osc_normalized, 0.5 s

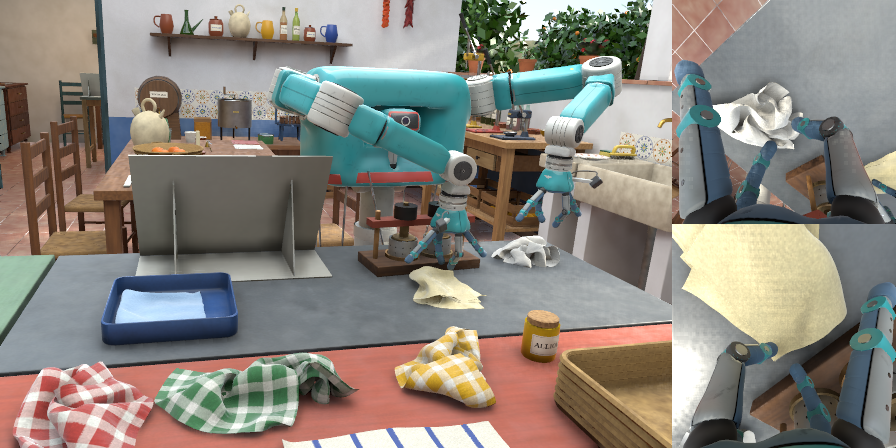R 417 -1 41, -1 -1 -100, -100 -3 1, 24, tips 0 -18 123, 96 0 109, 0 18 124, -96 0 108. L 386 289 117, -3 0 -100, 99 11 -3, 27, tips 0 20 123, 95 0 110, 0 -20 123, -96 0 109. Base. Camera 1489 -644 452, -91 32 -26, 32 95 4

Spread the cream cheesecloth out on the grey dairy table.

[-0.003, 0.004, -0.030, 0.000, 0.000, 0.000, 0.66, 0.000, 0.000, 0.000, 0.000, 0.000, 0.000, 0.000, 0.000, 0.000, 0.000, 0.000, 0.000, 0.000, 0.000, 0.000, 0.000, 0.000, 0.000, 0.56, 0.000, 0.000, 0.000, 0.000, 0.000, 0.000, 0.000, 0.000, 0.000, 0.000, 0.000, 0.000, 0.000, 0.000, 0.000]
